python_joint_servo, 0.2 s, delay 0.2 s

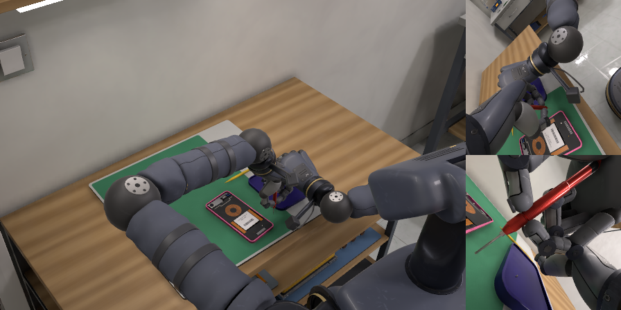R joints 66 34 -93 109 -23 -69 82, 624 -61 835, 77 -5 -64, 62 31 72, 0, tips 35 65 102, 21 42 64, 5 40 64, -10 38 59, -22 38 55. L joints 103 28 -106 100 99 -52 -1, 499 16 853, -4 18 -98, -32 93 19, 0, tips 18 -36 107, 18 -57 108, 6 -45 63, -10 -42 56, -22 -42 51. Torso joints 559. Base. Camera -283 470 1796, 69 -31 -66, -39 -92 2
right.servo_j([1.153, 0.591, -1.626, 1.907, -0.408, -1.204, 1.437])
right.gripper.move(0.000)
right.move_thumb(0.035, 0.065, 0.102)
right.move_index(0.021, 0.042, 0.064)
right.move_middle(0.005, 0.040, 0.064)
right.move_ring(-0.010, 0.038, 0.059)
right.move_little(-0.022, 0.038, 0.055)
left.servo_j([1.798, 0.484, -1.846, 1.749, 1.732, -0.915, -0.017])
left.gripper.move(0.000)
left.move_thumb(0.018, -0.036, 0.107)
left.move_index(0.018, -0.057, 0.108)
left.move_middle(0.006, -0.045, 0.063)
left.move_ring(-0.010, -0.042, 0.056)
left.move_little(-0.022, -0.042, 0.051)
torso.move(0.559)
base.move(0.000, 0.000, 0.000)

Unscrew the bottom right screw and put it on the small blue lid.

right.servo_j([1.150, 0.580, -1.625, 1.910, -0.407, -1.217, 1.431])
right.move_thumb(0.034, 0.065, 0.102)
right.move_index(0.021, 0.042, 0.065)
right.move_little(-0.022, 0.037, 0.055)
left.servo_j([1.747, 0.517, -1.779, 1.715, 1.880, -1.001, -0.475])
left.move_thumb(0.019, -0.044, 0.103)
left.move_index(0.019, -0.051, 0.104)
left.move_ring(-0.011, -0.042, 0.056)
left.move_little(-0.022, -0.041, 0.052)
